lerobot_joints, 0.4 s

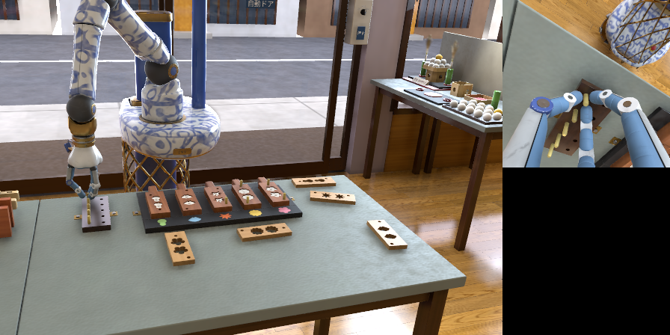R joints 52 39 12 121 -21 23 -113, 349 -258 39, 0 0 -100, 0 100 0, 13, tips 0 -15 147, 12 7 146, -13 8 146. Torso joints 577. Base. Camera 1715 -233 664, -88 30 -37, 30 95 5
{"j1.pos": 52.4, "j2.pos": 39.1, "j3.pos": 12.5, "j4.pos": 120.6, "j5.pos": -21.0, "j6.pos": 22.5, "j7.pos": -113.2, "grip.pos": 9, "thumb_x.pos": 0.0, "thumb_y.pos": -14.8, "thumb_z.pos": 146.8, "index_x.pos": 12.5, "index_y.pos": 6.9, "index_z.pos": 146.5, "middle_x.pos": -12.8, "middle_y.pos": 7.6, "middle_z.pos": 146.2, "t1.pos": 577.3, "forward.pos": 0.0, "left.pos": 0.0, "turn_left.pos": 0.0}

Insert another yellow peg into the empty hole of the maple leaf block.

{"j1.pos": 52.3, "j2.pos": 39.1, "j3.pos": 12.3, "j4.pos": 120.7, "j5.pos": -21.1, "j6.pos": 22.3, "j7.pos": -113.1, "grip.pos": 3, "thumb_x.pos": 0.0, "thumb_y.pos": -9.8, "thumb_z.pos": 146.8, "index_x.pos": 8.5, "index_y.pos": 4.9, "index_z.pos": 146.5, "middle_x.pos": -9.8, "middle_y.pos": 5.6, "middle_z.pos": 146.2, "t1.pos": 577.3, "forward.pos": 0.0, "left.pos": 0.0, "turn_left.pos": 0.0}
